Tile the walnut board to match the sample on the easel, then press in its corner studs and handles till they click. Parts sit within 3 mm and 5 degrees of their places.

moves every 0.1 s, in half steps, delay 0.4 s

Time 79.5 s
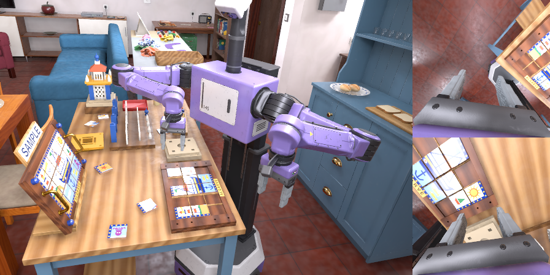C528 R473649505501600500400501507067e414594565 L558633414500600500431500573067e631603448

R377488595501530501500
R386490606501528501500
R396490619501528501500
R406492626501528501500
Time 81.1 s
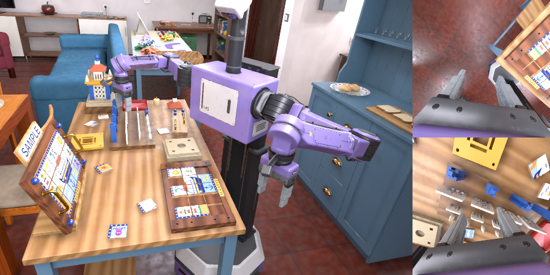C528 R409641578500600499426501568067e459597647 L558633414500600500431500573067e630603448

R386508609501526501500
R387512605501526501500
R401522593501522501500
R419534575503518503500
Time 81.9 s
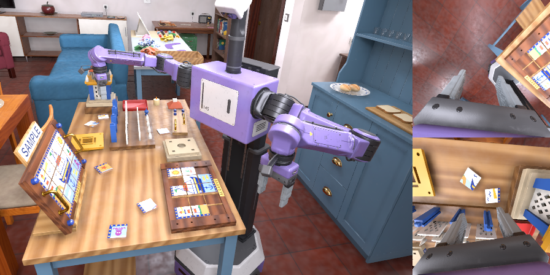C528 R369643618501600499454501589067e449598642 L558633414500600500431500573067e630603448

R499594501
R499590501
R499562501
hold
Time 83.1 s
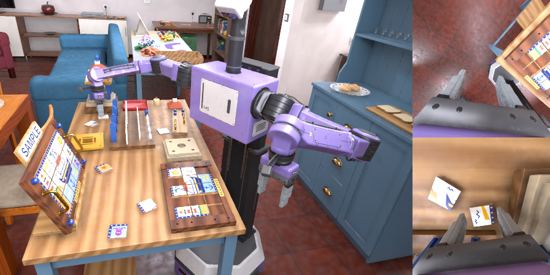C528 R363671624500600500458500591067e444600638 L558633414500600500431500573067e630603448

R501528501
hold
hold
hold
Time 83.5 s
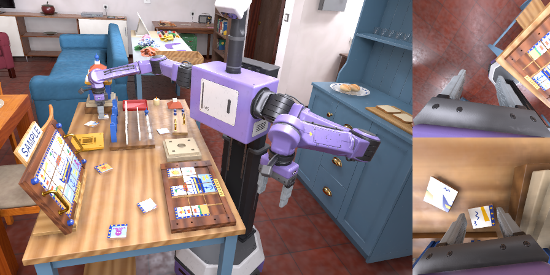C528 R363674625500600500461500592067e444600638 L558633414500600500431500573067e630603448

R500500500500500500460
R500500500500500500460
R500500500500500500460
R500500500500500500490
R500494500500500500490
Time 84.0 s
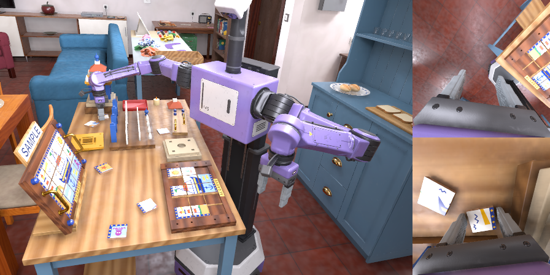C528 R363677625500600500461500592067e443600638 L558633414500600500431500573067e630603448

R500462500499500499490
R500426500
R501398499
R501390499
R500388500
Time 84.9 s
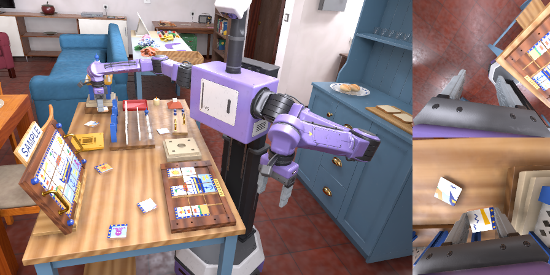C528 R363662625500600499461501592055e446600640 L558633414500600500431500573067e630603448

R544460437500488500500
R569488403501480499500
R586498380500476497500
R594504368499472499500
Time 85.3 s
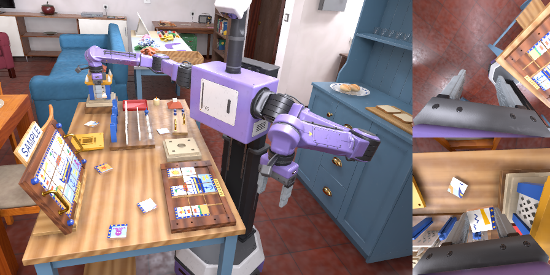C528 R363642624500600500461500592055e445598639 L558633414500600500431500573067e630603448

R597506363499470499500
R597508363499470499500
R597510363500468497500
R597510366499468499500
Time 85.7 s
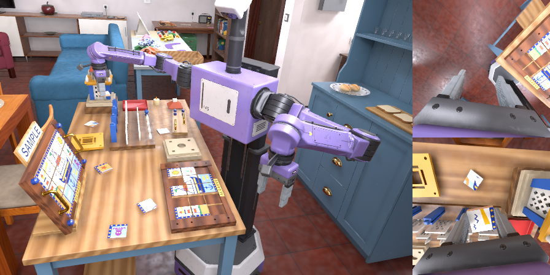C528 R373637610500600501452499588055e449598642 L558633414500600500431500573067e630603448

R598510364499468499500
R598510364497470497500
R597512363499470496500
R591514360500468497500
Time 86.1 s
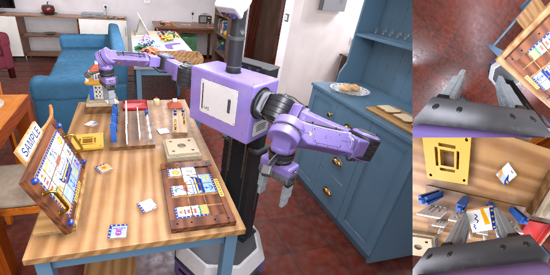C528 R390638587499600501437499578055e451597643 L558633414500600500431500573067e630603448

R587514359499468499500
R586514357499468499500
R587514359499468499500
R596514364499468499500
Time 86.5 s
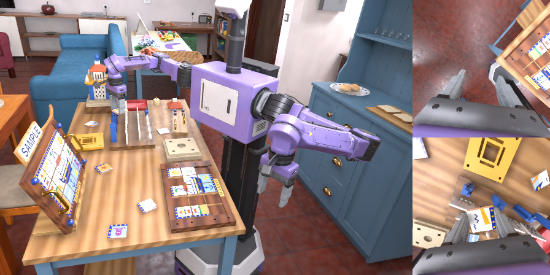C528 R407640564500600501424499565055e443596638 L558633414500600500431500573067e630603448

R604514370497470500500e423494364
R610516372497470500500e434502352
R608518371499468499500
R604518370497468497500
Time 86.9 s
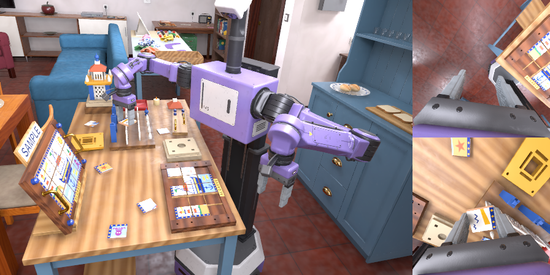C528 R422642539500600501413499549055e427594622 L558633414500600500431500573067e630603448

R601520367497468497500e482506326
R598522367499470499500e502510323
R598524367499470499500e519516326
R597524366499470499500e537518333
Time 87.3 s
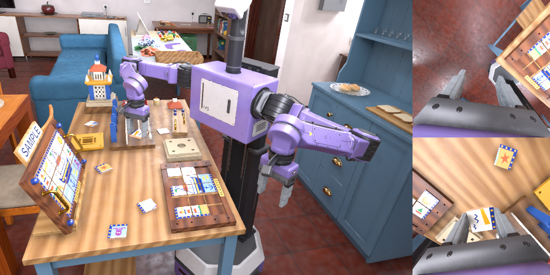C528 R440645517499600501405499532055e415593596 L558633414500600500431500573067e630603448

R597526366497468500500e553526342
R597530366497468500500
R597534368497468500500
R596542370497470497500e591536374
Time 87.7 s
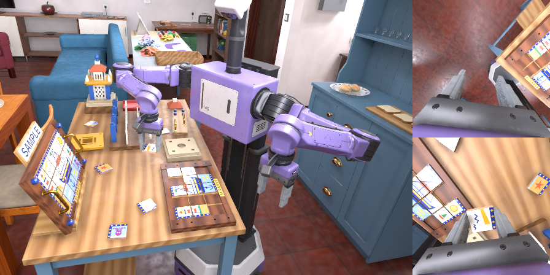C528 R457648494500600501401500514055e414594565 L558633414500600500431500573067e630603448

R591548374496472499500e600544388
R578558394497478500500e596552412
R560562421497482500500e580546438
R536554454
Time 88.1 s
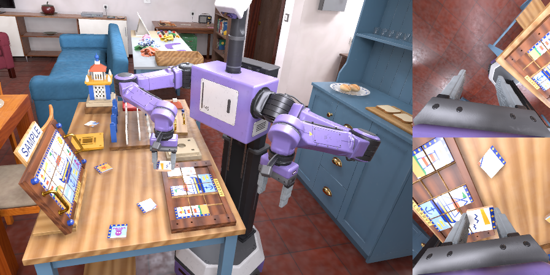C528 R473653471500600501400500495055e425598539 L558633414500600500431500573067e630603448

R517538480
R503520494497498500500
hold
hold
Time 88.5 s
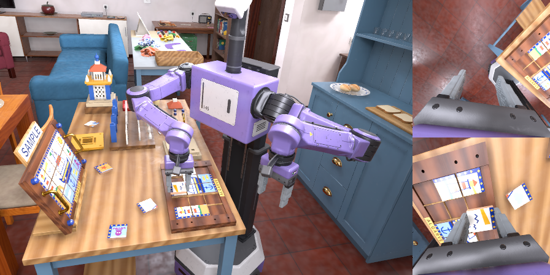C528 R487662452500600501402500480055e441606522 L558633414500600500431500573067e630603448

hold
R501514501
R501528504
R501536504
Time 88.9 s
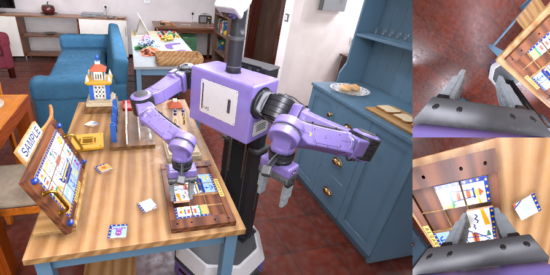C528 R489667449500600500402500478055e444609520 L558633414500600500431500573067e630603448

R501534501
R500522500
hold
hold
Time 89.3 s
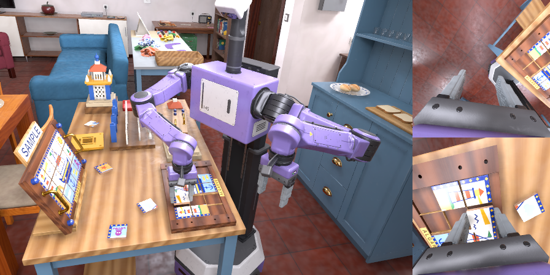C528 R490671450500600500402500478055e444610520 L558633414500600500431500573067e630603448

R500502500501500499512
hold
hold
hold
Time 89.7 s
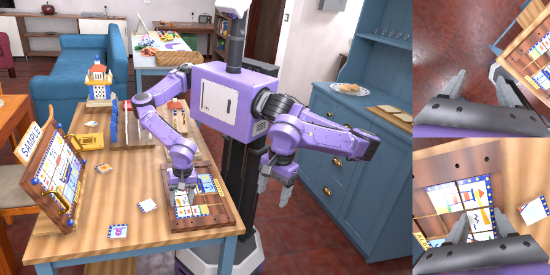C528 R490674450500600500403500478055e445611520 L558633414500600500431500573067e630603448

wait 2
R499488501e497502503
R497470503
R488444516500508500500
R471428533500518500500
R444426563500530500500e427452552
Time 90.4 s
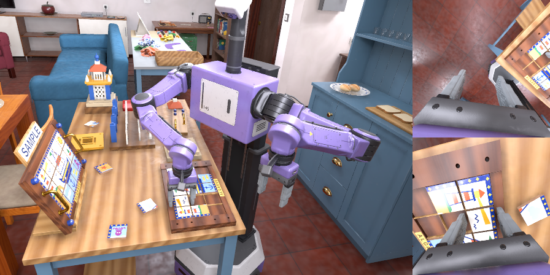C528 R490674450500600500403500478067e445611520 L558633414500600500431500573067e630603448

R424432587500536500500e412454576
R410442605500542500500e407456596
R403450612501544499500e413454610
R401460616503546500500e421458621
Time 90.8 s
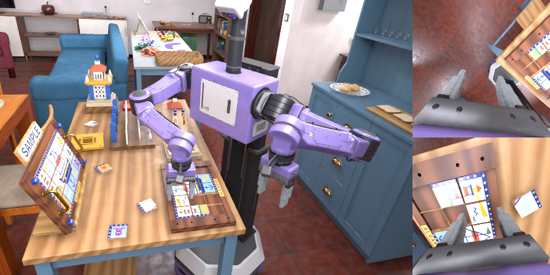C528 R488666452500600500402500482067e441607522 L558633414500600500431500573067e630603448

R401464616503548500500e433466633
R403472617503548500500e444472641
R400474617503548500500e458476643
R399476619503546500500e471480650
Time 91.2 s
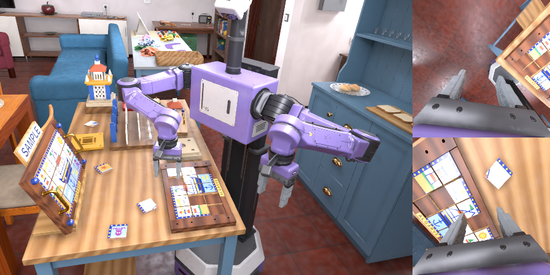C528 R473655468500600499400500505067e425600538 L558633414500600500431500573067e630603448

R399478619503546500500e485486653
R400480617503548500500e499490653
R400482617503548500500e514494650
R399484619503548500500e528496647
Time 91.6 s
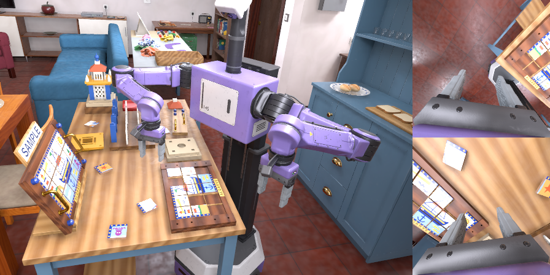C528 R456650488500600499406501533067e415594562 L558633414500600501431500573067e630603448

R399486619503548500500e537504639
R399486619503548500500
R399488619501546501500
R399490619501546501500
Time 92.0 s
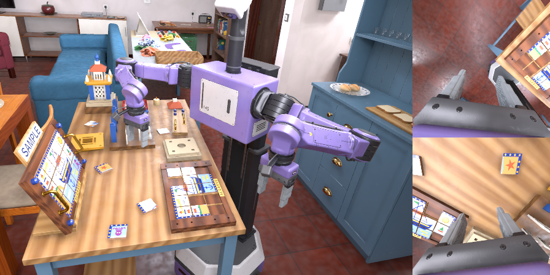C528 R438646508500600499419501558067e413592589 L558633414500600500431500573067e630603448

R400492620501546501500
R399492619501548499500
R399492619501548499500
R397494620503548500500
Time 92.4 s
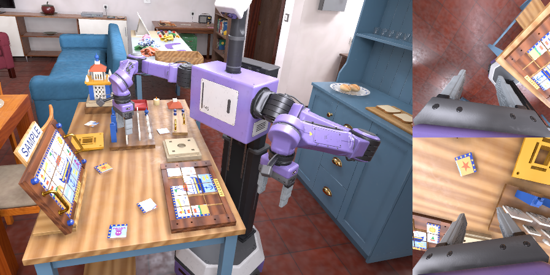C528 R420643529500600500439500579067e421593612 L558633414500600500431500573067e630603448

R397496620501548501500
R397498620501546501500
R397500620501546501500
R397502620501548501500
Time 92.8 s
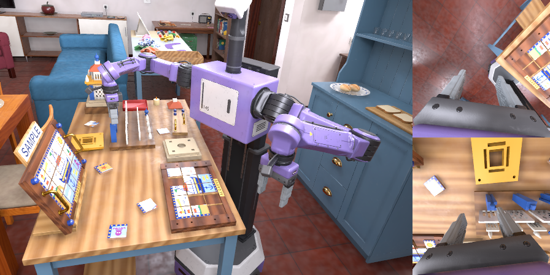C528 R403642549501600499463501593067e431595627 L558633414500600500431500573067e630603448

R397504620501548501500
R399508619501546501500
R401512616501542501500
R414522603501536501500
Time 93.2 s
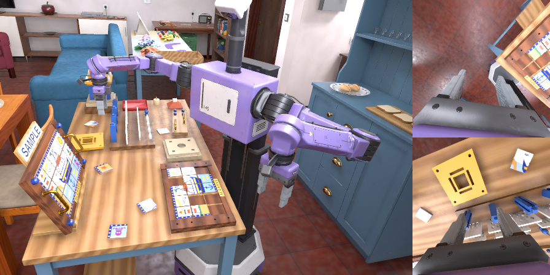C528 R385641569501600500491500600067e437597634 L558633414500600500431500573067e630603448

R431532583501528501500
R457554553
R478574526501508501500
R494590509
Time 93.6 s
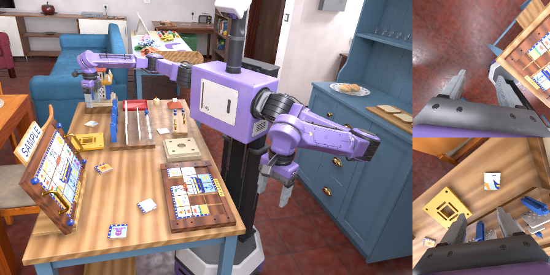C528 R367642590501600500518500598067e437597634 L558633414500600500431500573067e630603448

R499594501
R499594501
R499588501
R500562503
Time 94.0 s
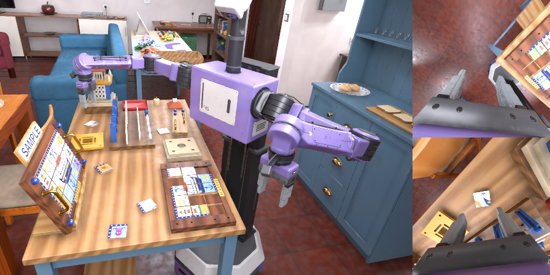C528 R358649600501600500530500595067e435597632 L558633414500600500431500573067e630603448

hold
hold
hold
hold
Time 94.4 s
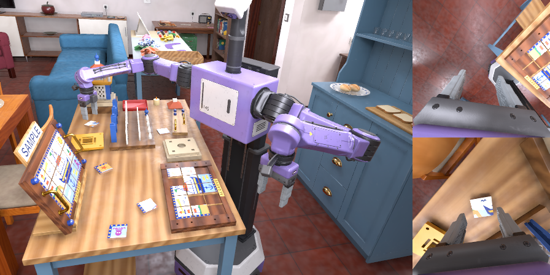C528 R357667601501600500531500595067e434598630 L558633414500600500431500573067e630603448

hold
hold
R500510500
R501522501500502500500
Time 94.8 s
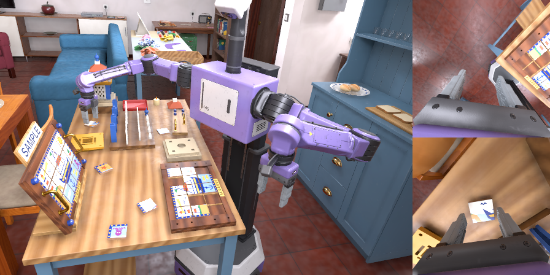C528 R358671601500600500531500595067e434598630 L558633414500600500431500573067e630603448

R501530501
R500532503
hold
R500510500
hold
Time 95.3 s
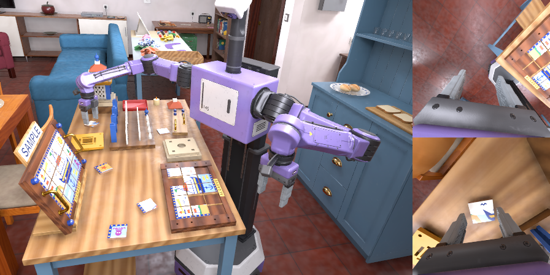C528 R358673601500600500531500595067e434598630 L558633414500600500431500573067e630603448

hold
hold
hold
R500500500500500500460
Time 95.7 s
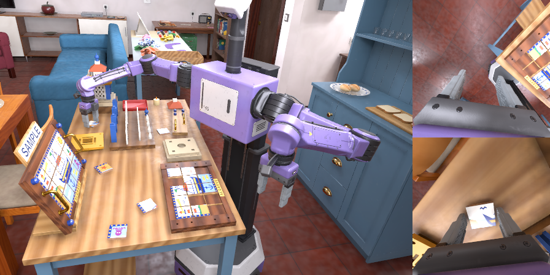C528 R357677601500600500532500595067e433598629 L558633414500600500431500573067e630603448

R500500500500500500460
R500500500500500500460
R500500500500500500490
R500480500500500500490
R500444500500500500490
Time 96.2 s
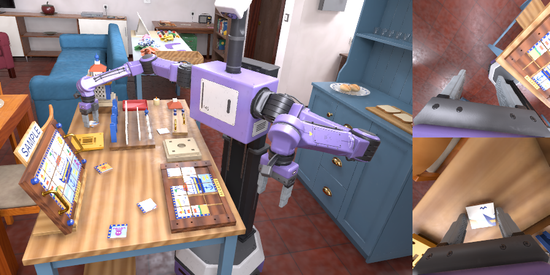C528 R358677601500600500532500595055e433598629 L558633414500600500431500573067e630603448

R500410500
R501392501
R503388500
R500390500
R513404487e504490507
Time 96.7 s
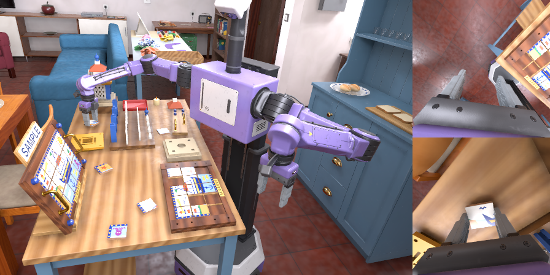C528 R357674601500600500532500595055e434598630 L558633414500600500431500573067e630603448

R535428464500496500500e510492513
R563452435500494500500e520494520
R588468412500492500500
R602478395500490497500
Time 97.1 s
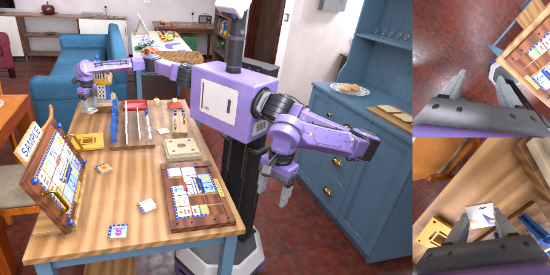C528 R358654601500600500532500595055e436597632 L558633414500600500431500573067e630603448

R610486389500488497500
R613492387500488497500
R613496387499488499500
R613498387499488499500
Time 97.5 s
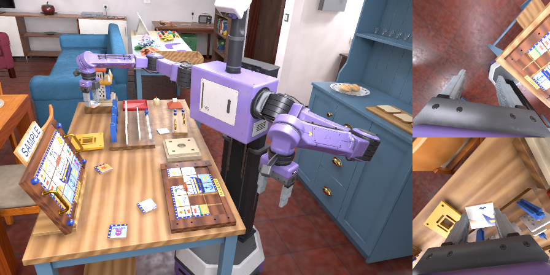C528 R366644592499600500529500596055e439596635 L558633414500600500431500573067e630603448

R613498387499486499500
R613500387500486497500
R613502387500488497500
R613504387500488497500
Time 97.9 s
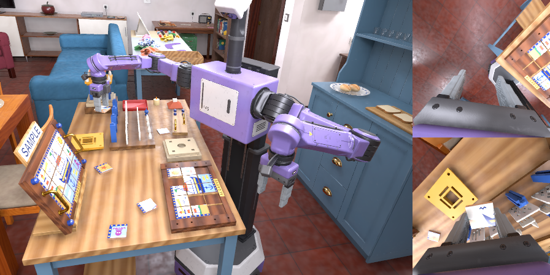C528 R386642573499600501522500597055e440596636 L558633414500600500431500573067e630603448

R614504385499488499500
R614504385499486499500
R610506384497488497500
R611508385497488497500e432494381
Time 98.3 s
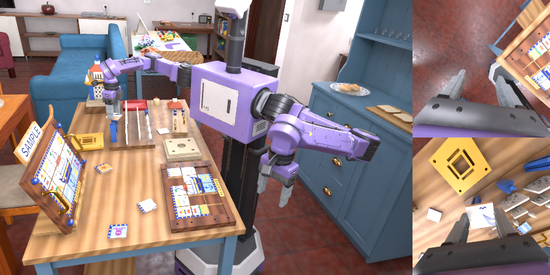C528 R405641554499600501515499599055e435595631 L558633414500600500431500573067e630603448

R614508388499488499500
R617510388499486499500
R616510389499486499500
R614512388499488499500e475492336
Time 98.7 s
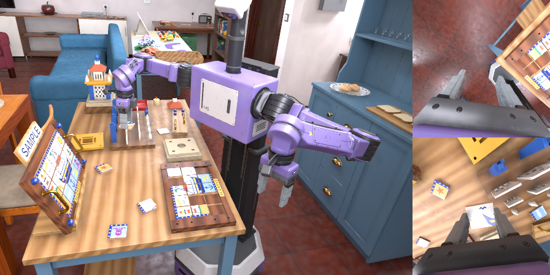C528 R425642534499600501507499600055e423593617 L558633414500600500431500573067e630603448

R614512388499488499500e493494329
R614516388499488499500e510498329
R614516388499488499500e527500331
R614518388499488499500e543508338
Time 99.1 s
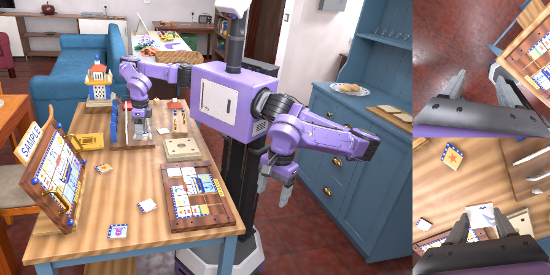C528 R444644515499600501499499600055e414592592 L558633414500600500431500573067e630603448

R614520388499488499500
R613526389499488499500
R613528389497488497500e581520367
R612534391497488497500e590530378
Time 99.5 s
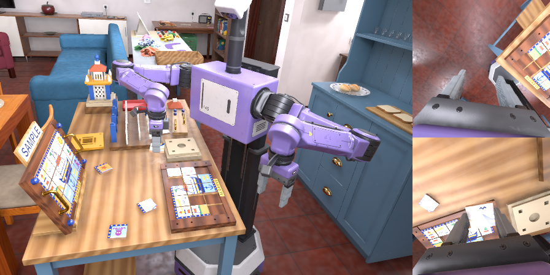C528 R464646495499600501492499600055e414591562 L558633414500600500431500573067e630603448

R609542391499488499500e602536390
R598552402499490499500e596538409
R578562422497490500500e585546432 Le501500501
R553566448e560550461
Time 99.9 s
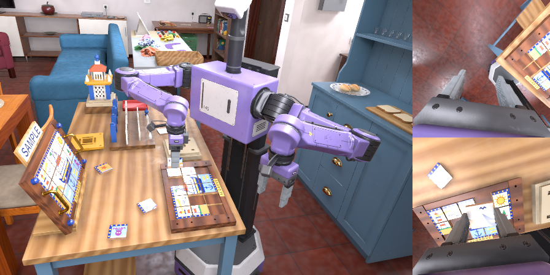C528 R483650476499600501485499599055e426592537 L558633414500600500431500573067e630603448

R528562474
R510552493
hold
R500512500
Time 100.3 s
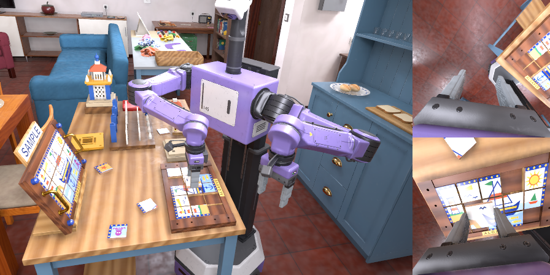C528 R499657460500600501479499598055e443599520 L558633414500600500431500573067e630603448

hold
hold
hold
R499510499
